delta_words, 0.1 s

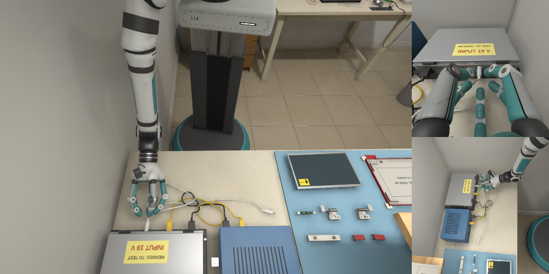R -183 654 169, 1 44 -90, -58 73 35, 34, tips 0 -25 147, 24 -8 146, 15 21 147, -15 20 147, -24 -8 147. Base. Camera 1525, 0 82 57, 100 0 0

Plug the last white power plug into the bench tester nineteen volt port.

R left 2 up 17 away 21 tipaway 0 close 2t500500500i499501500m500500500r501499500l502501500 B500500500
